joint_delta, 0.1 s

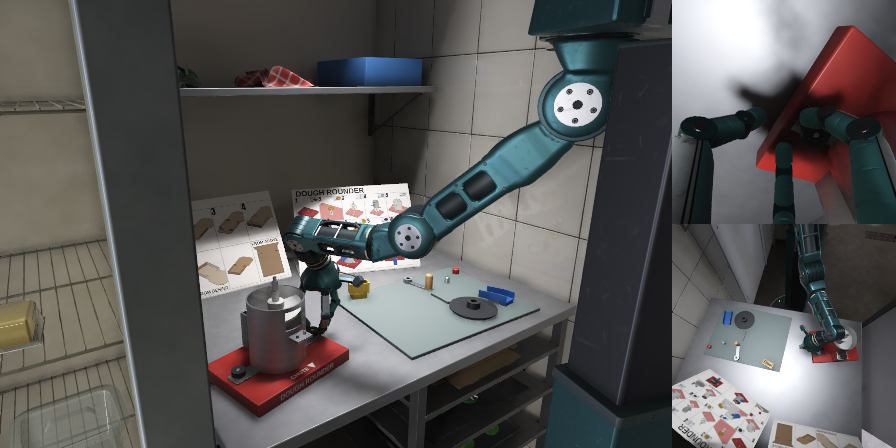R joints -46 40 48 -32 -97 -77, 454 324 53, -8 10 -99, -52 85 13, 37, tips 0 -28 152, 23 13 152, -22 13 152. Torso joints 759. Base. Camera -501 546 601, 92 -26 -29, -27 -96 -1

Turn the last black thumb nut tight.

R466535431508517551502t500500500i501501501m499500500 B500500499
